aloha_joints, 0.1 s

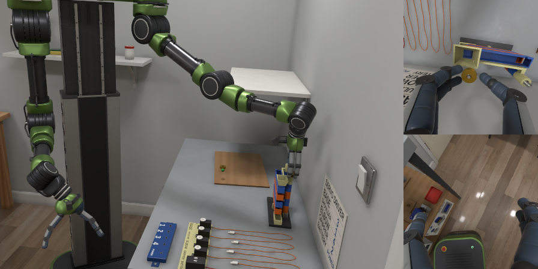R joints 4 -12 95 47 -65 61, 489 -168 810, 50 0 -87, 0 -100 0, 126, tips 0 -88 137, 12 87 139, -12 87 139. L joints 30 56 32 -31 -105 -64, 622 587 1001, 7 -4 -100, -86 50 -8, 31, tips 0 25 145, 12 -23 146, -12 -23 146. Torso joints 715. Base. Camera 1577 -265 1556, -84 42 -33, 43 90 5
[0.524, 0.985, 0.552, -0.549, -1.828, -1.114, 0.24, 0.000, 0.025, 0.145, 0.012, -0.023, 0.146, -0.012, -0.023, 0.146, 0.063, -0.208, 1.660, 0.820, -1.139, 1.073, 1.00, 0.000, -0.088, 0.137, 0.012, 0.087, 0.139, -0.012, 0.087, 0.139, 0.715, 0.000, 0.000, 0.000]

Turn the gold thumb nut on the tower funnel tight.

[0.525, 0.984, 0.553, -0.545, -1.834, -1.106, 0.25, 0.000, 0.024, 0.146, 0.012, -0.023, 0.146, -0.012, -0.023, 0.146, 0.063, -0.208, 1.660, 0.820, -1.139, 1.073, 1.00, 0.000, -0.088, 0.137, 0.012, 0.087, 0.139, -0.012, 0.088, 0.138, 0.715, 0.000, 0.000, 0.000]
